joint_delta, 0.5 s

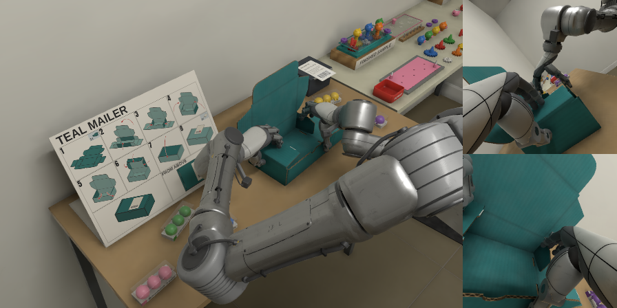R joints 15 12 -46 103 -26 -80 63, 588 -85 53, 24 -5 -97, 95 -19 24, 104, tips 9 -12 131, 24 117 132, 7 126 129, -11 116 130. L joints 26 44 -38 100 110 -40 -68, 576 96 75, 17 -56 -81, -14 80 -58, 47, tips 13 -19 134, 25 -82 135, 6 -83 135, -11 -83 131. Torso joints 804. Base. Camera -121 698 916, 61 -41 -68, -56 -83 0

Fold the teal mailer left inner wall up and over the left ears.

R501498502494508499499500t499498499i500501500m499493502r500498500 L563527397523386536643501t500499500i500498500m500498500r500501500 B500500500
